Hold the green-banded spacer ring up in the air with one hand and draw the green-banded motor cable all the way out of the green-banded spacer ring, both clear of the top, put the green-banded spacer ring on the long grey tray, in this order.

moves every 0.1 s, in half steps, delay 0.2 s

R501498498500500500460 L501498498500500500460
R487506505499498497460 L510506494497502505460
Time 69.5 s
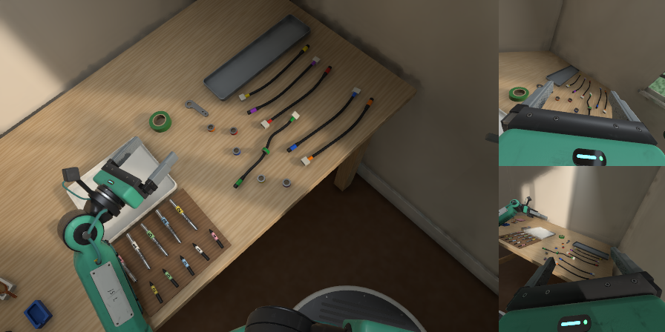C565 R593637336412509547539459582110e655711262 L432659335555511583581471450110e425709219

R465520514497496492460 L520520490492504512460
R445532523494494488460 L529532485488506516460
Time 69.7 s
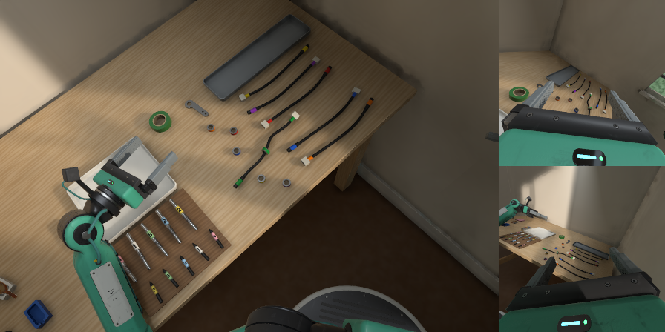C565 R593637336412509546539459582096e655711263 L432659335555512583581471450098e425709219

R430540531492492485461 L538540485485508522469
R422544534491490482500e466484539 L544546487484510525500
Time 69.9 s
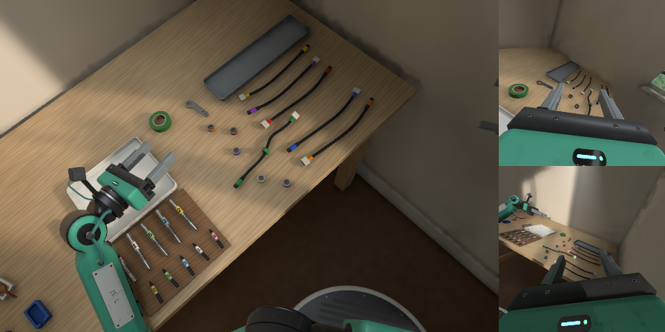C565 R588640338411513544536459584057e654710264 L435662333556518581582473449059e425708217

R419548535491490482500 L543546489483510527500
R418548537491490482500 L542544491483510527500
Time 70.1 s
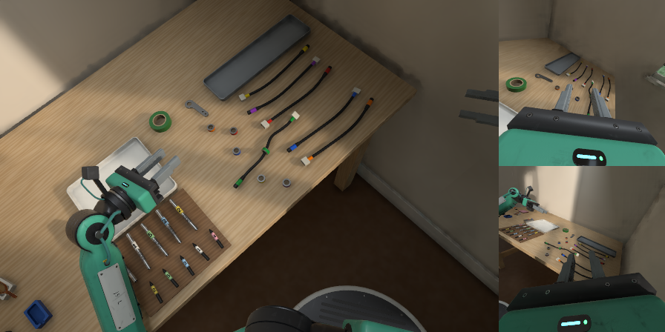C565 R580645342411520541531460586028e652709267 L439667332556527578583478448038e424706215

R421546536491490482500 L541544493483510527500
R421548536491490482500e458476542 L540544495481510526500
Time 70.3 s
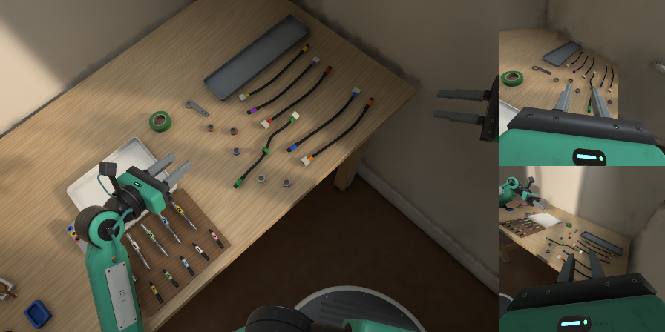C565 R570650346411527536524461589028e647707272 L444673331556538574583482446038e421703213

R421548536491490482500e452474541 L539540497481510526500
R421546536491490482500e451468543 L536540499482510529500
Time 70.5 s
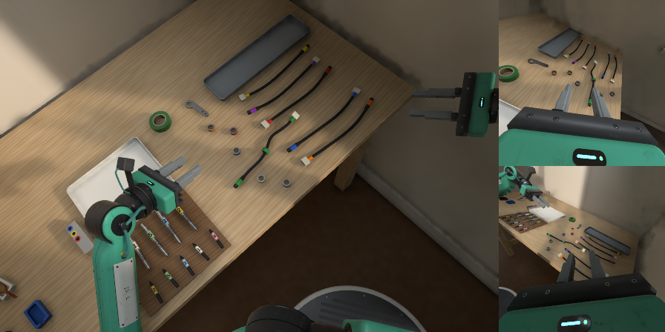C565 R561655350412535532518463591028e644704276 L448678331554548569582487444038e418699213

R421546536492490480500e449464542 L533538500482510529500
R423548536490490480500e446462543 L532534502483510527500
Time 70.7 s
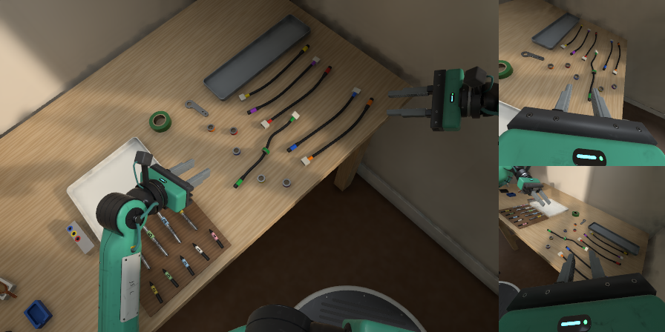C565 R552661355413542526512465593028e638702280 L452682331551559563581491442038e414695214

R423548536490490480500e443458541 L533532505483510527500
R426548536491490482500e440456538 L541522515486506520500
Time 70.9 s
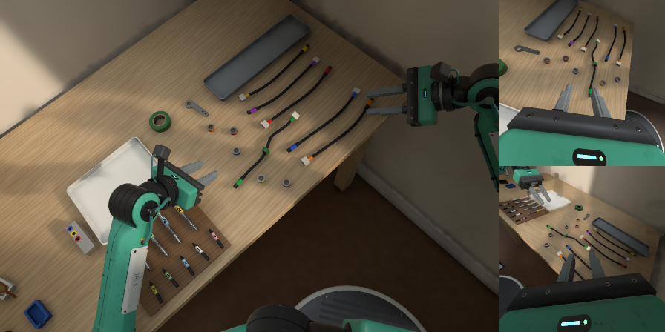C565 R543666359416549521505468595028e633698285 L456687331546568557580496440038e410689217

R426548534491490482500e435452535 L555504528
R426552534490490480500e428448535 L565498540
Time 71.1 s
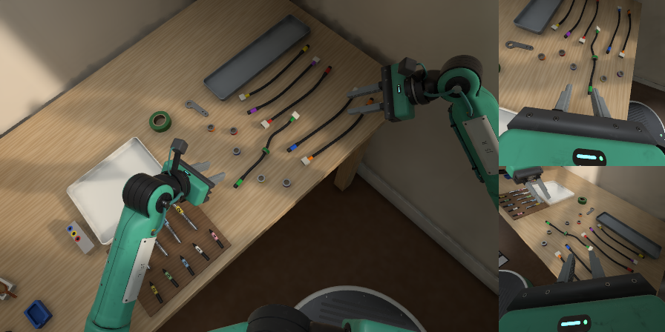C565 R535672363419556516499472596028e627693290 L459691332541576550578500437038e406684222

R426556534490490480500e420442533 L571498542
R433560530492490480500e425438528 L571506542
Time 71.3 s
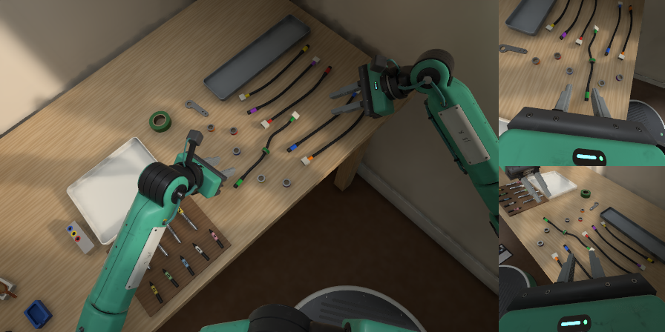C565 R527678367422562510493476597028e620688293 L466691336540577549577500437038e402678229

R441562523491490482500e433432524 L567514541
R460560514493492486500 L551524528
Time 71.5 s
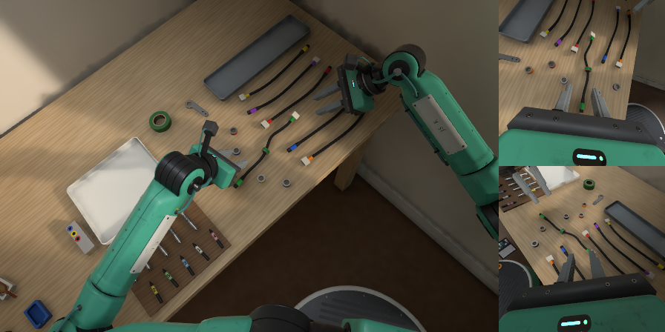C565 R518685371427568504487481597028e611682297 L473692341540578549577500437038e400673238

R480556504494494488500 L528530516
R494538495497498492500 L513524506
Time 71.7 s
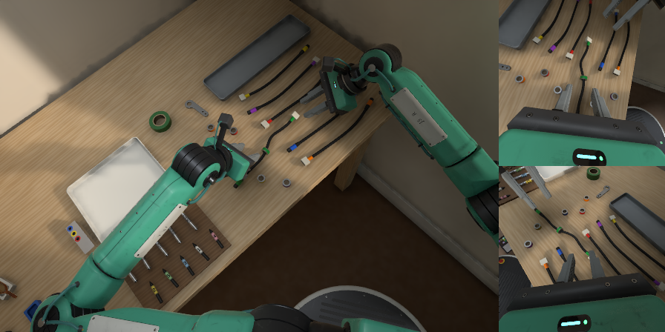C565 R512692373432573499482485597028e604675299 L480694346540578549577500437038e397664247

R500514496
hold
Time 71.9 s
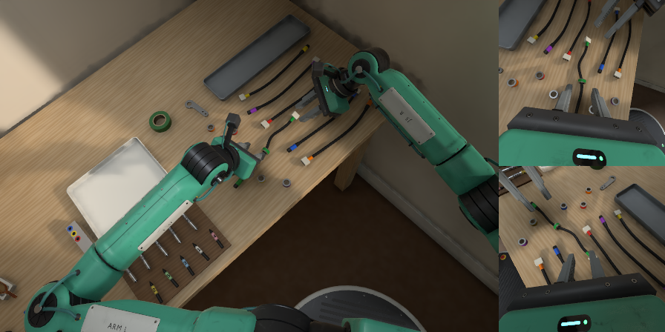C565 R510698373435576496480488597028e599672300 L482698347540578549578500437038e397660251

L501498498
hold
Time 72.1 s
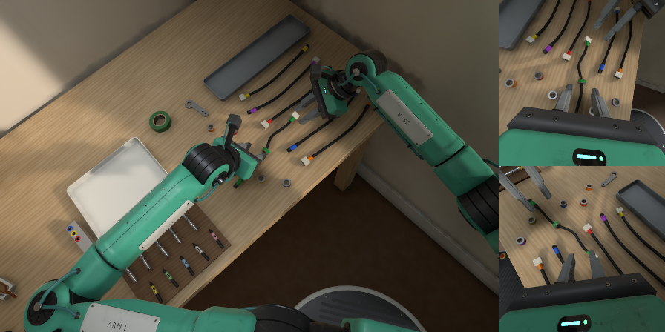C565 R510699373435576496480488597028e599673300 L482698347540577549578500437038e397659252

hold
R502496496 L502496496
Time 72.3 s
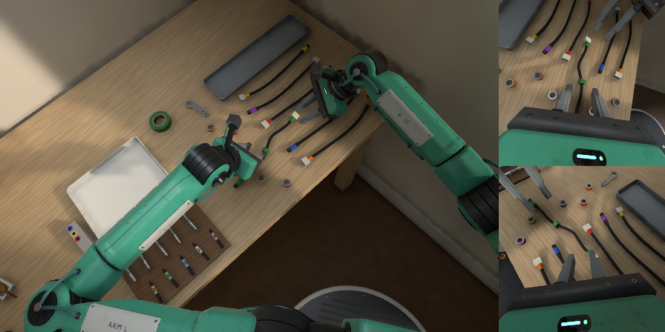C565 R510699373435576496480488597028e599673300 L482699347540577549577500437038e397659252

R502494496
R502494496 L502496496
hold
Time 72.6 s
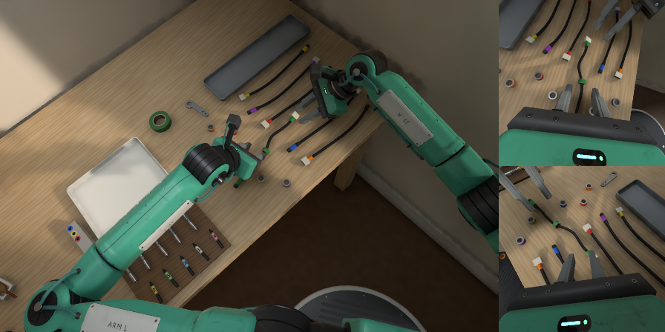C565 R510699373435576496480488597028e599673300 L482699347540577549577500437038e397659252

hold
hold
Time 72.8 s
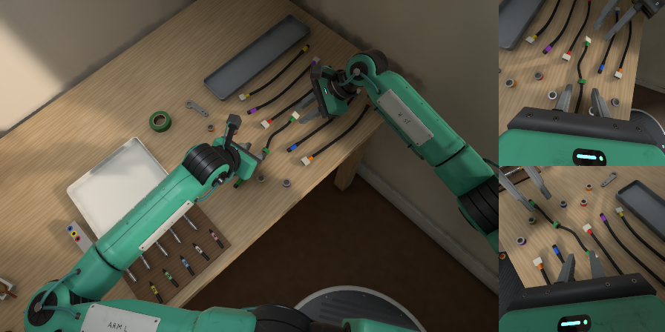C565 R510698373435576497480488597028e599673300 L482698347540577549578500437038e397660252

Re504488506
Re515476511
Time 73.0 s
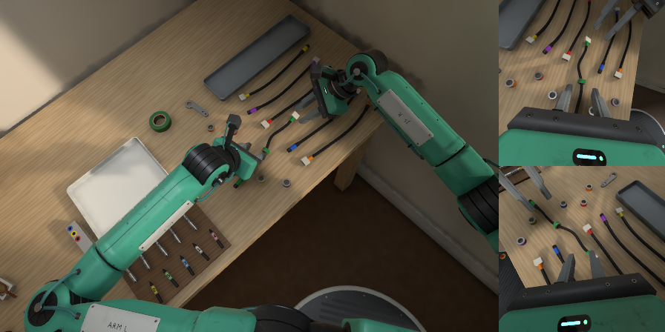C565 R510698373435576496480488597028e599673300 L482698347540577549578500437038e397660252

Re522466515
Re521460517
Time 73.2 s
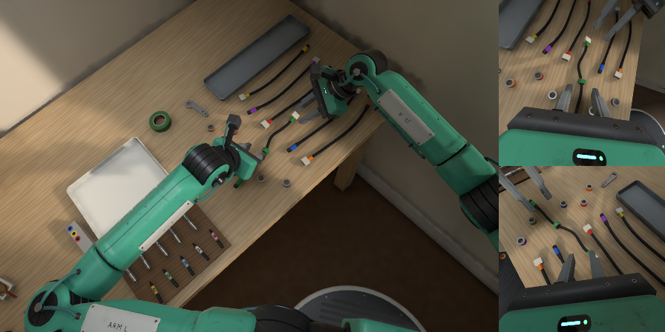C565 R510698373435576496480488597028e600672300 L482698347540577549578500437038e397660252

Re517458515
Re514458513
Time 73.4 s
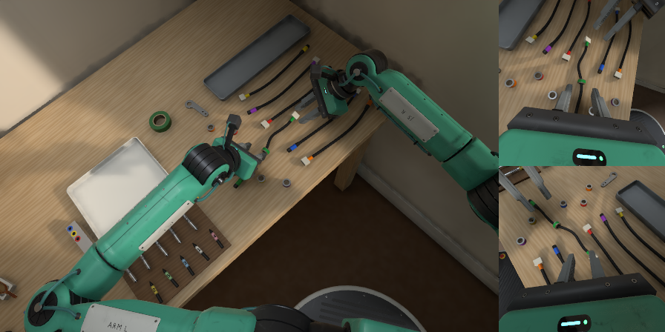C565 R510698373435576497480488597028e603669302 L482698347540577549578500437038e397660252

Re509458513
Re508458511
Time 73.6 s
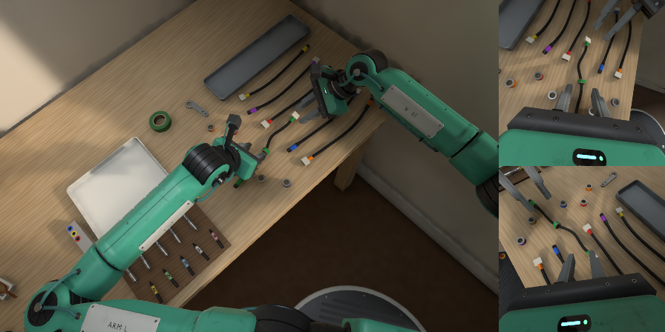C565 R510698373435576497480488597028e605664303 L482698347540577549577500437038e397660252

R497500496e496466509 L504502500
R482508496497502501500e475484501 L513516506500502500500
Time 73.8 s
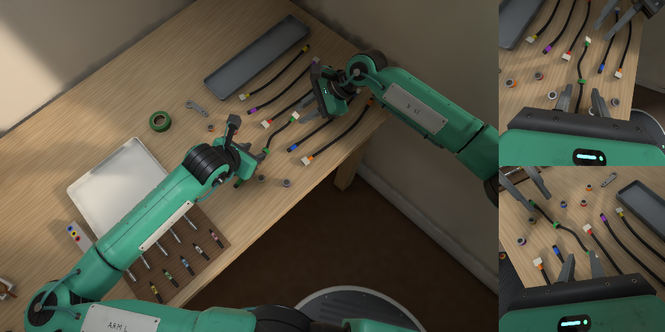C565 R510698373435576497480488597028e607660305 L482698347540577549578500437038e397660252

R469520496496506500500 L518530513500504500500
R465530499496508500500 L518536518e502404561
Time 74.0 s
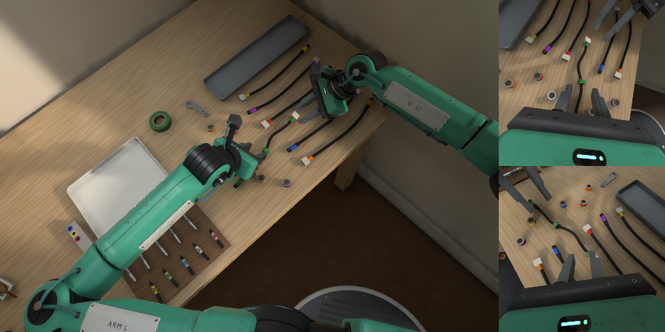C565 R509699373435576497481488597028e608656305 L483699348540577549577500437038e397659252

R468534498496506498500 L519536520502502501500e511358580
R478532496498504499500 L519532516e525356587
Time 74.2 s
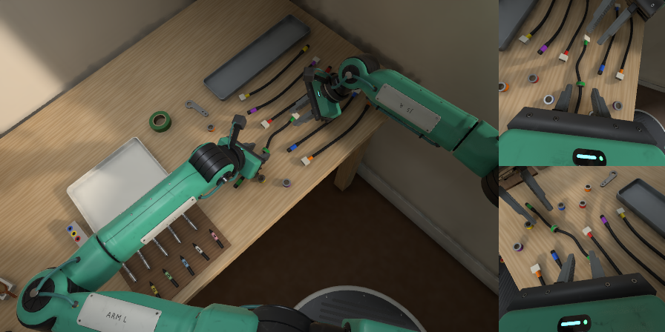C565 R505702373435576497483490598028e604656305 L485703350541577549577500436038e397654256

R486528496 L516524512
R493520497 L514518509
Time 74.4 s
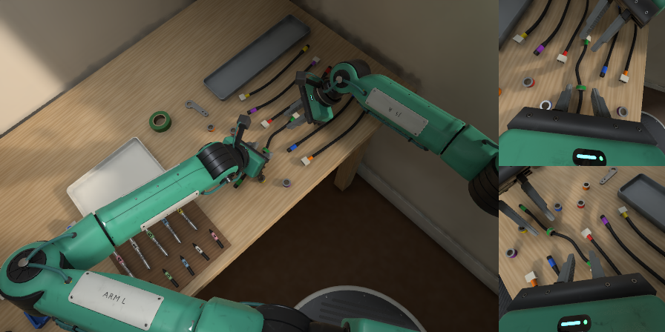C565 R502706373436576497485492598028e599657304 L486708352541577549576501435038e397639265

R493512497 L509510504
L504502500500502500500
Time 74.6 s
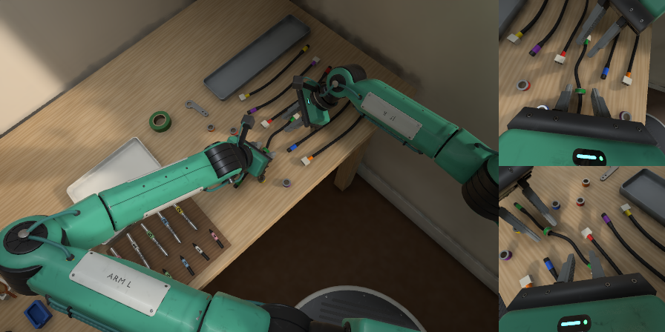C565 R501709373435576497485492599028e596659303 L488710354541577549576501435038e400628272

hold
L502496496500500500500
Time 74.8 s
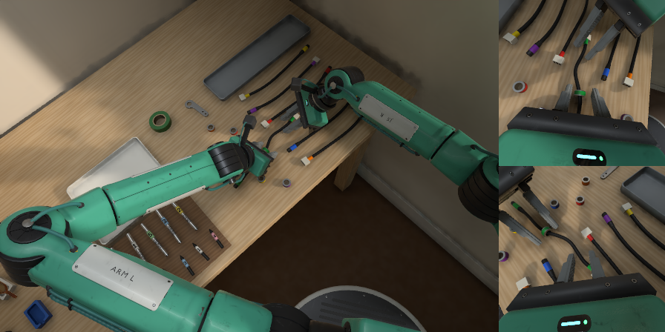C565 R500710373435576497485491599028e595659303 L489712354541577548576500435038e402626275

L502498496
hold
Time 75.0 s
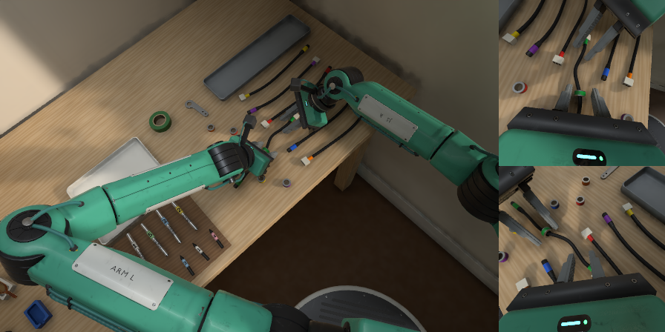C565 R500710373435576497486491599028e595659303 L489711354541577548576500435038e402625276

R502498496500500500472 L501498498500500500462
hold
hold
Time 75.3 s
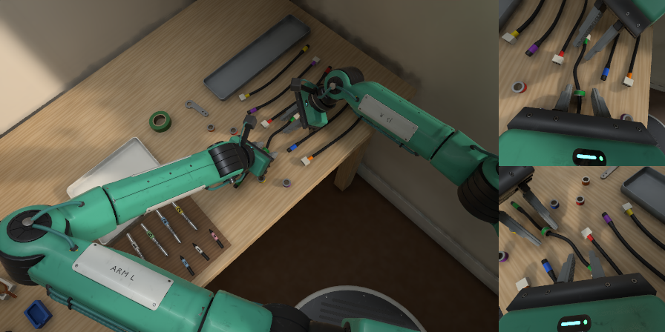C565 R500710373435576497486491599028e595659303 L489712354541577548576500435038e402625276

hold
hold
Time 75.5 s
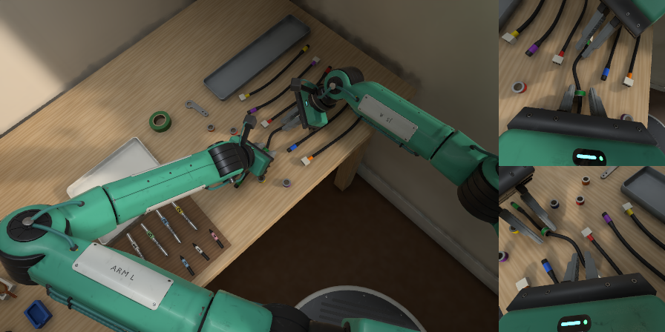C565 R500710373436576497485492599007e595659303 L489712354541577548576500435021e402625276

hold
hold
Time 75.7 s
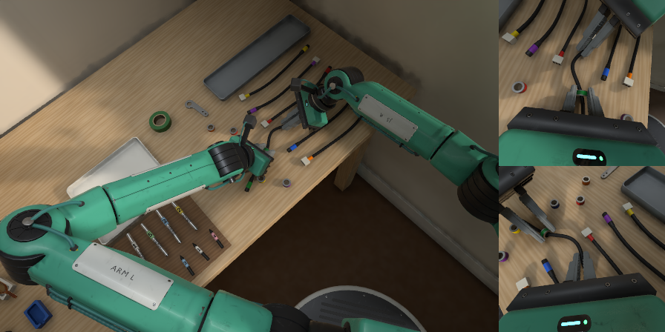C565 R500710373436576497485492599007e595659303 L489712354541577548576500435021e402625276

hold
R504474495500498500500 L501476498500504500500
R506450492500496500500 L499450497500506500500
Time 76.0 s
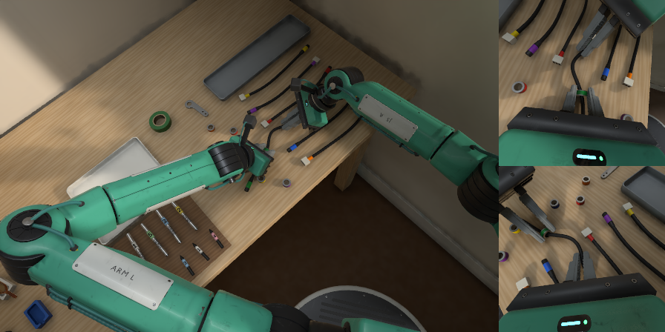C565 R500710373436576497485492599007e595659303 L489712354541577548576500435021e402625276

R505426485500494500500 L497426492502508501500e473556445
R505414476500492500500 L497414483503512499500e467630425
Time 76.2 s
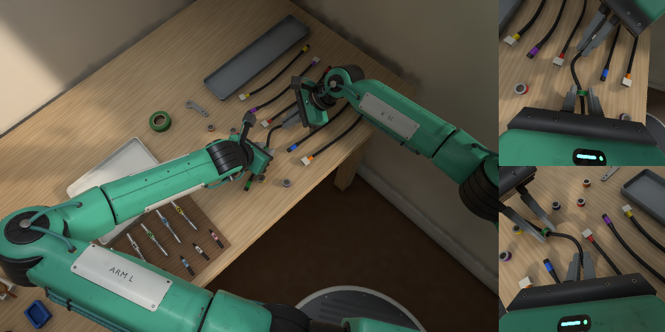C565 R500707373436576496484492598007e595659303 L488708354542577547575500434021e402625275

R500406467500490500500 L491406472503514495500e482658425
R498404457500488500500 L487404463503516495500
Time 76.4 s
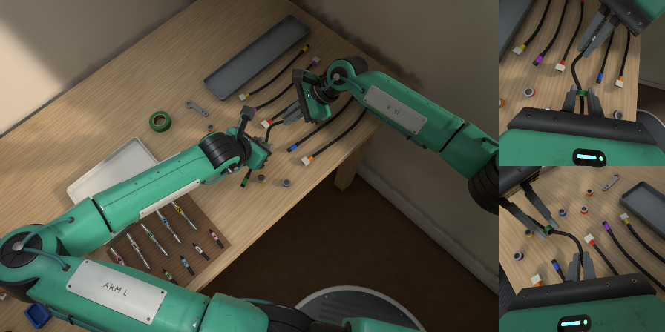C565 R501699371436576495482492598007e598655304 L488700353543577546572501431021e399630269

R496404447499490502500 L485406453504516495500
R493408439499490502500 L483410448505516494500
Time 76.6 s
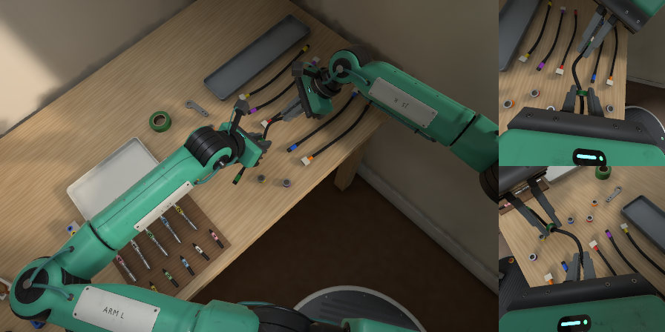C565 R500689367436577492478491597007e601650306 L487690350548575545568500427021e397648260

R491410436500490500500 L479410441506516492500
R493414439500490500500 L478416443507514490500
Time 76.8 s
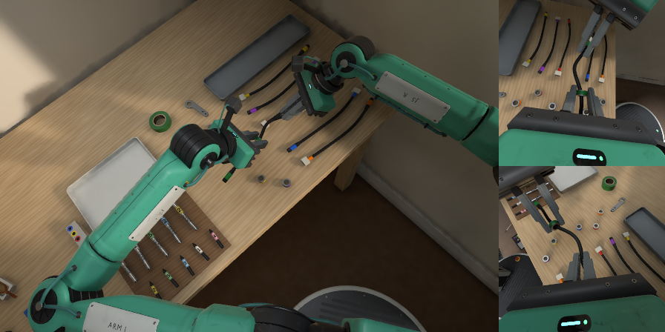C565 R500679362436576490475491596007e605646306 L486680345552574543564500423021e398660255

R515420463500490500500 L482430454506512492500e509538480
R541432493 L489450468505508494500e504518486
